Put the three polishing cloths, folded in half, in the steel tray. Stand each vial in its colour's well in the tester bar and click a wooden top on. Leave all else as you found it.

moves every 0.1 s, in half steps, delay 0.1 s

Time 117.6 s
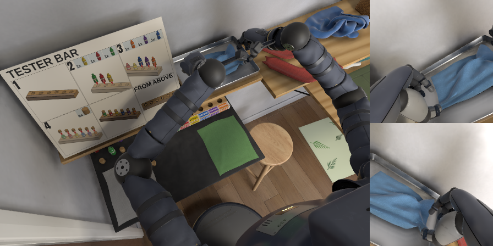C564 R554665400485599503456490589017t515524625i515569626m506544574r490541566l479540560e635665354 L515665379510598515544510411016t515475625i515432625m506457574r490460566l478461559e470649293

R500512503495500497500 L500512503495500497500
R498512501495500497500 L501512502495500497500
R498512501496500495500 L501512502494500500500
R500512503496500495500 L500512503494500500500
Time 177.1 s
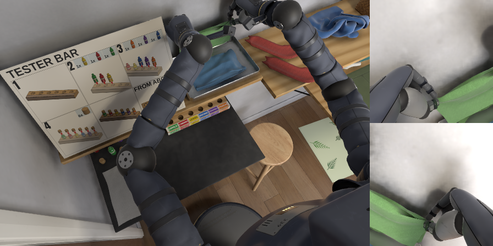C564 R543645421471591531460459582000t516538624i517553625m507545563r490543556l478542551e625659358 L502645401496590543540541418000t515463624i517448624m507455563r490457556l478458551e473640295

hold
hold
hold
hold
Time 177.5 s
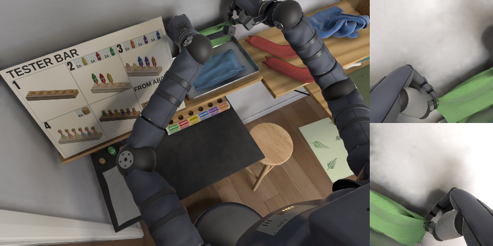C564 R543645421471591531460459582000t516538624i517553625m507545563r490543556l478542551e625659358 L502645401496590543540541418000t515463624i517448624m507455563r490457556l478458551e473640295

hold
hold
hold
hold
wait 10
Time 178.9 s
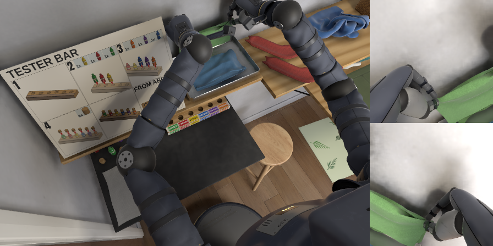C564 R543645421471591531460459582000t516538624i517553625m507545563r490543556l478542551e625659358 L502645401496590543540541418000t515462624i517448624m507455563r490457556l478458551e473640295

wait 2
R502504499 L502504499
R502510496 L503510495
R505516493 L504518492
R505520491 L504520492
R505520488 L507520489
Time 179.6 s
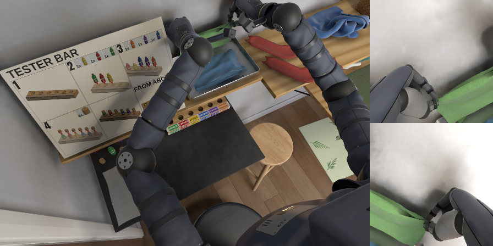C564 R544647420471591531460459582000t516538624i517553625m507545563r490543556l478542551e627662357 L503647400496590543540541418000t515462624i517448624m507455563r490457556l478458551e472643295

R506518485497500500500 L507518486497500500500
R507516484 L507516484
R508514485499500498500 L506514482499500498500
R509514482499500498500 L509514482499500498500
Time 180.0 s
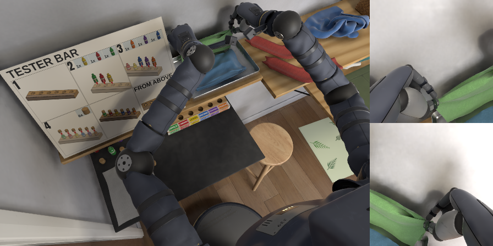C564 R545651417472591530460460582000t516538624i517553625m507545563r490543556l478542551e630664355 L504651397496591542540540418000t515462624i517448624m507455563r490457556l478458551e471646293

R507514481496500498500 L509512482496500498500
R509512482 L509512482
R510512484 L509512482497500500500
R509514482496498498500 L509514482496500498500
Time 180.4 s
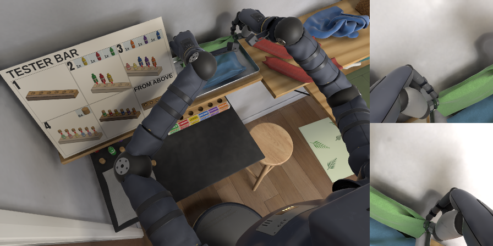C564 R547654414472592529460462583000t516538624i517553625m507545563r490543556l478542551e632665355 L506654394497591541541538417000t515462624i517448624m507455563r490457556l478458551e470647293

R507512481 L509514482
R509512482497500497500 L509514482496500498500
R509514482496500498500 L509512482496500498500
R509514482496500498500 L509512482496500498500e493500495
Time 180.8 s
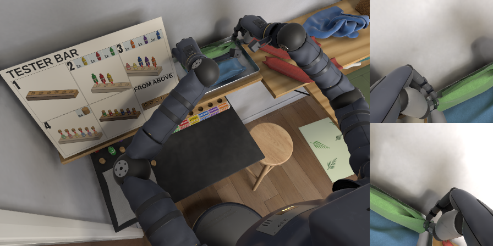C564 R549658409474593526458464584000t516538624i517553625m507545563r490543556l478542551e635667353 L508658389499592538542535416000t515462624i517448624m507455563r490457556l478458551e469650291

R510514484495500497500 L509516482496500498500
R507516484495500497500 L509514482496500498500
R507516484496500498500 L507514484495500497500
R507514484496500498500 L507516484495500497500
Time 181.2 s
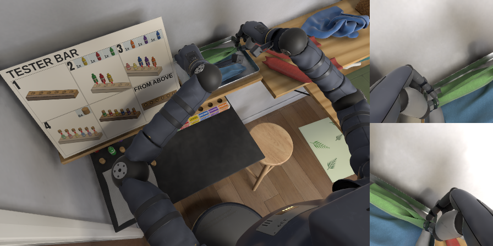C564 R550661406475594523458468585000t516538624i517553625m507545563r490543556l478542551e637668352 L510660386500593536542533415000t515462624i517448624m507455563r490457556l478458551e468650291

R508514485495500497500 L507516484493500498500
R508516485495500497500 L508516485
R507516484495500497500 L508514485495500497500
R507514484493500498500 L507516484493500495500
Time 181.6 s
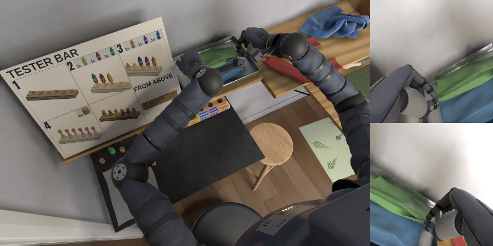C564 R552665402477595520457472586000t516538624i517553625m507545563r490543556l478542551e639670351 L512665381502595532542528414000t515462624i517448624m507455563r490457556l478458551e467653290

R508516485493500498500 L506516485495500497500
R508516485495500497500 L507516486494500500500
R506516485495500497500 L508516485494500500500
R507514486 L508516485496500498500
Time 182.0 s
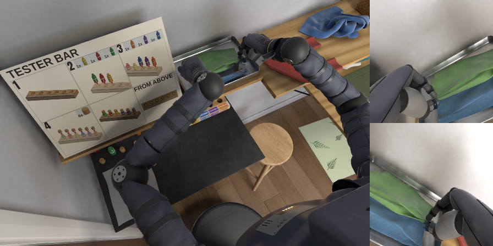C564 R554668398479596516457476587000t516538624i517553625m507545563r490543556l478542551e641670350 L513668378503596528543524413000t515462624i517448624m507455563r490457556l478458551e467654289

R505514488499500498500 L505514488497500497500
R505510491499500498500 L505510491
R504508492 L504506492
R502504496497500500500 L502504496
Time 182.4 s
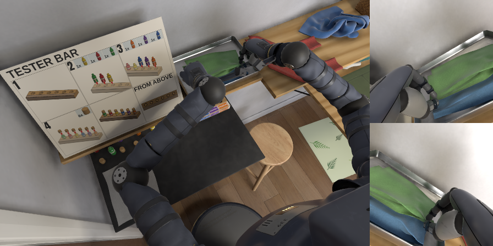C564 R555671396480597514457479588000t516538624i517553625m507545563r490543556l478542551e643672349 L515671375505596526543521412000t515462624i517448624m507455563r490457556l478458551e467656288

hold
R500498500500500500500
hold
hold
hold
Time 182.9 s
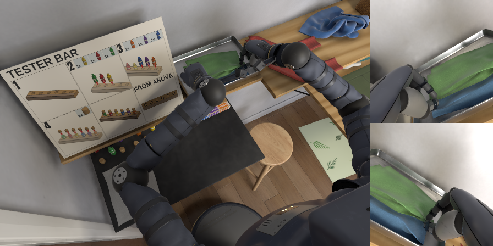C564 R556671395480597513457479588000t516538624i517553625m507545563r490543556l478542551e643672349 L515671375505596526543521412000t515462624i517448624m507455563r490457556l478458551e467656288

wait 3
Rt500510497i501492497m500500501r500499501l500500501 Lt502491497i501507497m500500502r500500501l500501501
Rt500501499i500501499m500500502r500499502l501499503 Lt501499499i499498500m500500504r499500503
Rt499493500i498510500m500497507r500497506l501498507 Lt500507501i498490501m500500506r500502507l501502504
Rt499490501i498511501m499499506r500498506l500498505 Lt500509501i498488501m500501508r500502505l501502507
Ri498510501 Lr500501503
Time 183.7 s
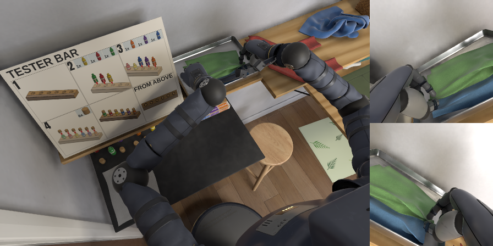C564 R556671395480597513457479588001t515535624i516558624m507543568r490541560l479540556e643672349 L515671375505596526543521412002t515465624i516442625m507455568r490459561l478460554e467656288

Ri499504501m500500502r500500502l500500502 Lm500501504r500500502
Rt500499500i500501500m500500502r500500502 Lr500500502l500500502
Rm500500502r500500502l501500502 Lm499500502r500500502
Rm500500502r500500502 Lr500500502
Rm500500502r500500502
Rm500500502 Lr500501501
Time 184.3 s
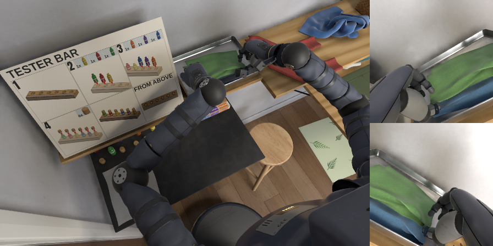C564 R556671395480597513457479588010t515529624i515565625m506543573r490540565l479539559e643672349 L515671375505596526543521412010t515471624i515435625m506456575r490459566l478461560e467656288

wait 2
R500492500 L499492498
R502484499501500502500 L499482498
R503476497504500502500 L499474496501500502500
R505470496504500502500e505484506 L500472494504500502500
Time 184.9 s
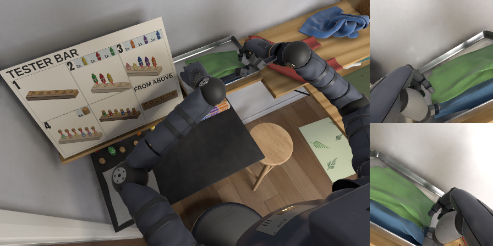C564 R556669395479597514457478588010t515529624i515565625m506543574r490540566l479539559e643671349 L514669375505596526544521413010t515471624i515435625m506456575r490460566l478461560e467655289

R505468493505500503500 L502470490505500503500e494484500
R507470489508500504500 L503470487507500505500e494482500
R507472486508500504500 L504470486508500504500e492486496
R507472486508500504500 L506472485508500504500
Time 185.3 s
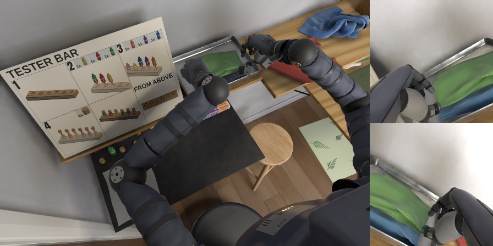C564 R557662394477596519457473586010t515529624i515565625m506543574r490540566l479539559e645668350 L515662373502595531543527414010t515471624i515435625m506456575r490460566l478461560e465652289

R505474488508500504500 L507474486508500504500
R507476489505500503500 L504478489508500504500
R505482491504500502500 L504482492
R502488493504500502500 L503486495503500503500
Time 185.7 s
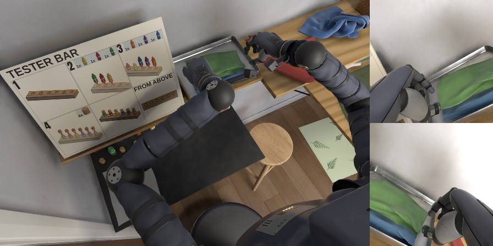C564 R558657391475594523458468585010t515529624i515565625m506543574r490540566l479539559e646667350 L516657371500593536542533415010t515471624i515435625m506456575r490460566l478461560e465650288

R500494497
hold
hold
R504504483501500502500 L506504482503500500500t500509500i500491500
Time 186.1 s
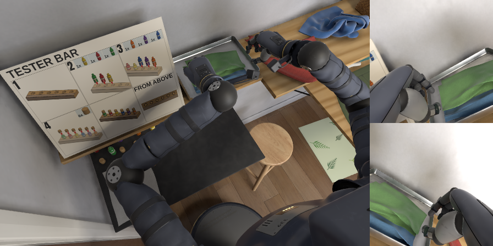C564 R558655391474593525459466584010t515529624i515565625m506543574r490540566l479539559e646667350 L516655370499593537542534416010t515471624i515435625m506456575r490460566l478461560e465649288

R510508463504500502500 L512510464t500511500i500489500
R516514445505500503500 L518514446504500502500
R521518435505500503500 L521518435505500503500
R520524436504500502500 L521524435505500503500e488514486
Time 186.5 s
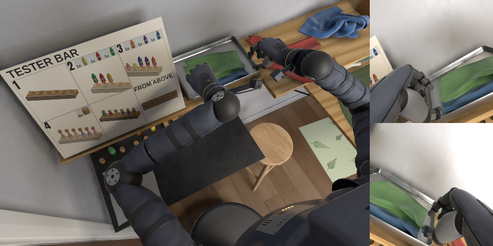C564 R561658382472592528459462583010t515529624i515565625m506543574r490540566l479539559e653669346 L519658361498592540541537417026t515481624i515425625m506456575r490460566l478461560e463653286

R516532445 L516534445
R508550460496500498500 L506548461494500500500
R501562476491500495500 L499562474489500496500
R497568484486498493500 L497570481488500495500
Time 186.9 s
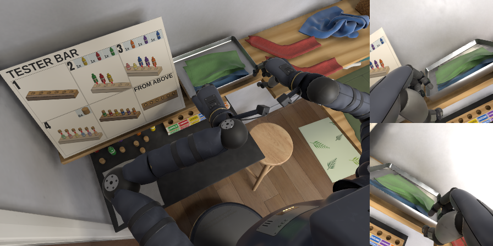C564 R564665371472592529460462583010t515529624i515565625m506543574r490540566l479539559e657671341 L522665351497591541541538417027t515482624i515424625m506456575r490460566l478461560e461657284

R497570484485498494500 L496572483486500493500e492532478
R500572484486500496500 L496570483485500494500
R500570484488500495500 L496570483486500496500
R499570483488500495500 L494570484489500496500
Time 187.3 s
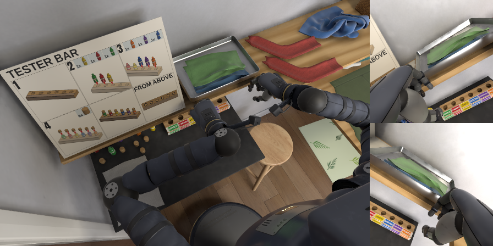C564 R563681368475595519458472586010t515529624i515565625m506543574r490540566l479539559e660676337 L521681347501595531542528414027t515482624i515424625m506456575r490460566l478461560e460664279

R497572484488500495500 L493568485489500496500
R494572487491500495500e504518483 L490566488489500496500e492522475
R495572488491502495500 L488564489490500498500e492518475
R495572488491502495500 L487562490490500498500e492518475
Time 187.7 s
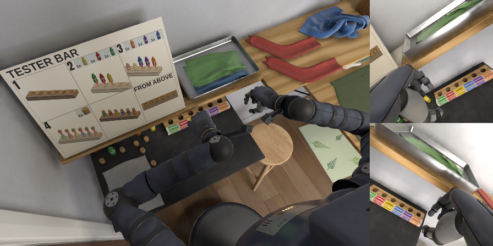C564 R563697364479597510457481588010t515529624i515565625m506543574r490540566l479539559e661681333 L520696343504597523543519412027t515482624i515424625m506456575r490460566l478461560e458671273

R495572488492502496500 L487562490490498498500
R495566488492500496500 L488558492492498499500
R497558490492500496500 L489550493493500498500
R498544491495502497500 L492538494
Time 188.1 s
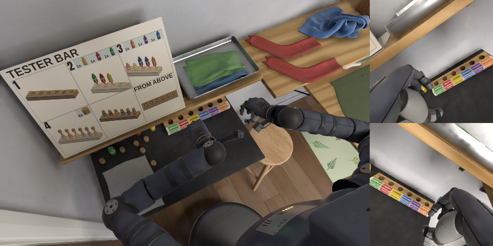C564 R562713361483598504457489590010t515529624i515565625m506543574r490540566l479539559e660686329 L517710341505599515544512411027t515482624i515424625m506456575r490460566l478461560e457676268

R499532493496502498500 L495528494497500500500
R499516498 L497514497497500500500
hold
R500500500
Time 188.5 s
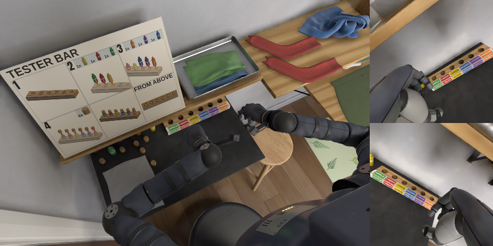C564 R562720360484599500458493590010t515529624i515565625m506543574r490540566l479539559e659688327 L516717340506599512544509411027t515482624i515424625m506456575r490460566l478461560e457678265

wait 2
L501498502
L505498503502502499500e504508499
L511498507503506497500e510520494
L516498510502508496500e519536489
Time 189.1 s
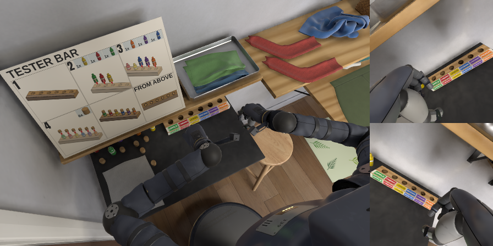C564 R562720360484599500458493590010t515529624i515565625m506543574r490540566l479539559e659688327 L516716340506599513543509410027t515482624i515424625m506456575r490460566l478461560e457679265

L514496514503510495500e528548484
L510498515505510496500e533558475
L502500514505508496500e541562468
L490504513506506495500e546566459
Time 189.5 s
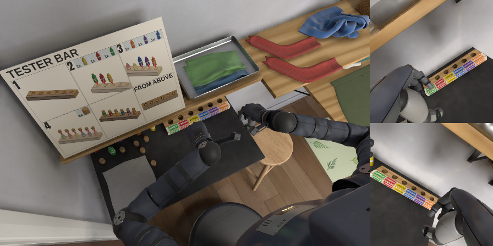C564 R562720360484599500458493590010t515529624i515565625m506543574r490540566l479539559e659688327 L519716343510598514537510408027t515482624i515424625m506456575r490460566l478461560e463689261

L474514509e553568451
L460526502e557566444
L447538492500496503500e561560439
L435548481497494505500e561556436
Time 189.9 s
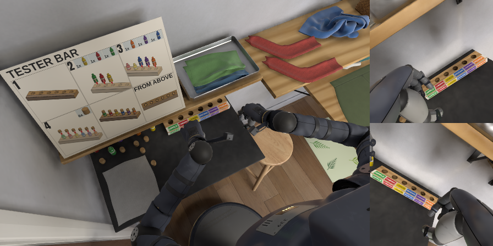C564 R562720360484599500458493590010t515529624i515565625m506543574r490540566l479539559e660688327 L514719345513598516535511407027t515482624i515424625m506456575r490460566l478461560e474703251

L429558468494492508500e561548433
L426566455492492509500e558538433
L428568448488492510500e557530437
L435564445486492509500e552522446
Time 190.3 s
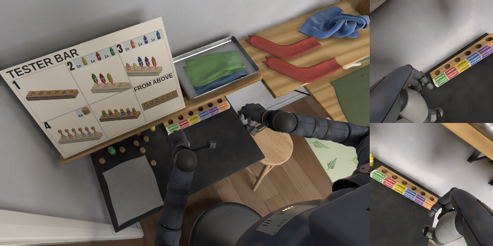C564 R562720360484599500458493590010t515529624i515565625m506543574r490540566l479539559e659688327 L496733337507599511540507408027t515482624i515424625m506456575r490460566l478461560e491715233

L445558444486494509500e543514451
L459548451488494507500e533510462
L472532463491496505500e524506475
L485518479495498504500e514504486
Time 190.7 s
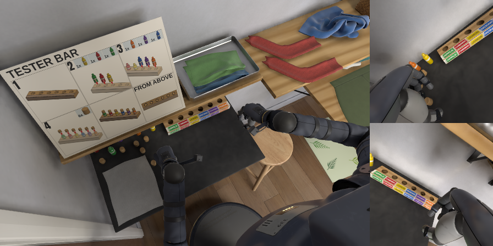C564 R562720360484599500458493590010t515529624i515565625m506543574r490540566l479539559e659688327 L485745325501600501544501410027t515482624i515424625m506456575r490460566l478461560e498718224

hold
L500500500
hold
hold
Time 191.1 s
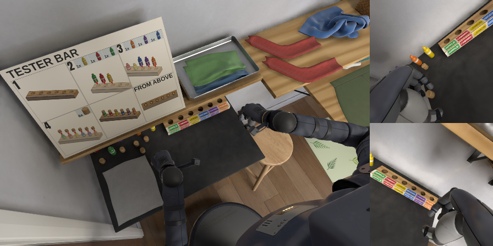C564 R562720360484599500458493590010t515529624i515565625m506543574r490540566l479539559e659688327 L483747323500600500544500410027t515482624i515424625m506456575r490460566l478461560e499718223

R496508495499500498500 L488502505
R489518493 L476506509
R482528491496500498500 L465510514
R480536488495502497500 L458512515
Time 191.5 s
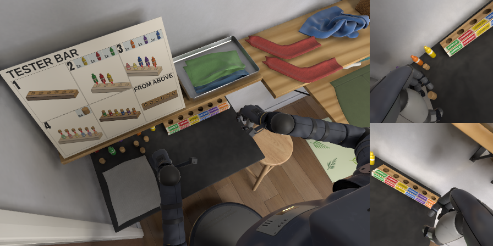C564 R560723359485599499458494590010t515529624i515565625m506543574r490540566l479539559e658690327 L480748325500600500544500410027t515482624i515424625m506456575r490460566l478461560e497718224

R480538488496502498500 L454514517
R478538487496500498500 L454514517
R477536485496500498500 L462514516500500500500
R477536485496502498500 L469518513
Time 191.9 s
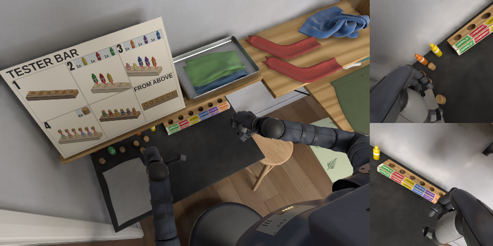C564 R555733355487599495458499591010t515529624i515565625m506543574r490540566l479539559e651696324 L469751329500600500544500410027t515482624i515424625m506456575r490460566l478461560e491716229

R474536485 L478522508
R470534483 L490526503
R472532482e475516492 L496524501
R477528485 L498522501
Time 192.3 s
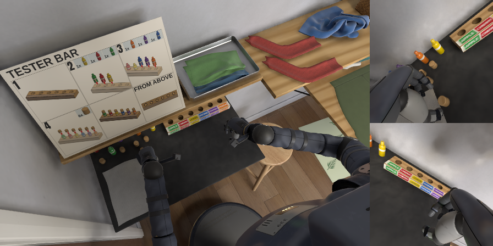C564 R549740352487599494459500591010t515529624i515565625m506543574r490540566l479539559e645701322 L466757331500600500544500410027t515482624i515424625m506456575r490460566l478461560e491716230

R481522490 L498518501
R486516493 L500514500
R493508495 L500506500
hold
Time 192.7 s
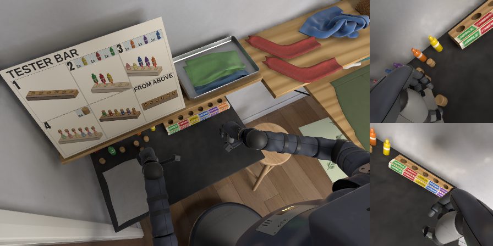C564 R546744350487599494459500591010t515529624i515565625m506543574r490540566l479539559e643703321 L466760331500600500544500410027t515482624i515424625m506456575r490460566l478461560e491716230

hold
hold
L500506500
L500512500
L500518500
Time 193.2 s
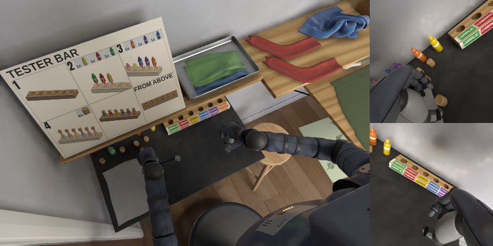C564 R546744350487599494459500591010t515529624i515565625m506543574r490540566l479539559e643703321 L466760331500600500544500410027t515482624i515424625m506456575r490460566l478461560e491716230

L500522500
L500522500
L500522500
L500518500
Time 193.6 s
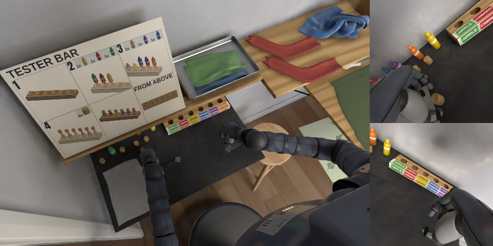C564 R546744350487599494459500591010t515529624i515565625m506543574r490540566l479539559e643703321 L466765331500600500544500410027t515482624i515424625m506456575r490460566l478461560e492716230

L500512500
hold
hold
hold
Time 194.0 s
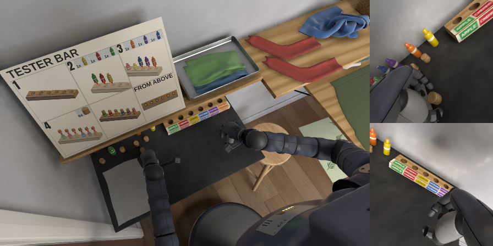C564 R546744350487599494459500591010t515529624i515565625m506543574r490540566l479539559e643703321 L466767331500600500544500410027t515482624i515424625m506456575r490460566l478461560e492716230

Lt500494500i499504500
hold
Lt500494500i500505500
Lt500496500i500505500
Lt500496500i500505500
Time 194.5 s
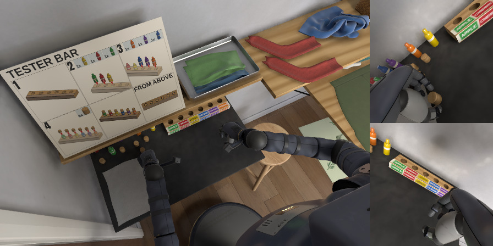C564 R546744350487599494459500591010t515529624i515565625m506543574r490540566l479539559e643703321 L466767331500600500544500410018t515476624i515428625m506456574r490460566l478461560e492716230

Lt500496500i500505500
Lt500496500i500505500
Lt500496500i500505500
Lt500496500i500505500
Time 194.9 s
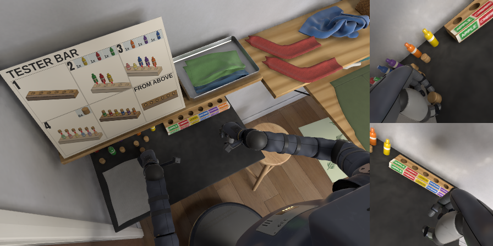C564 R546744350487599494459500591010t515529624i515565625m506543574r490540566l479539559e643703321 L466767331500600500544500410011t515471624i515434626m506456574r490460566l478461560e492716230

Lt500500499i500502500
Lt500496499i500505499m500500499r500500499
Lt500491497i501509497m500500497r500500497l501499498
Lt501488497i502511496
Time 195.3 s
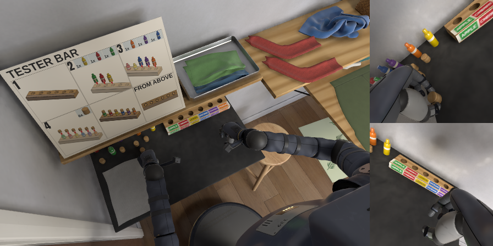C564 R546744350487599494459500591010t515529624i515565625m506543574r490540566l479539559e643703321 L466767331500600500544500410009t515470624i515436626m506456574r490460566l478461559e492716230

Lm500500497r500500497l501499497
Li502511497m500500497r500500497
Lm500500497r500500497l500500498
Lt502488497m500500497r500500497l500500498
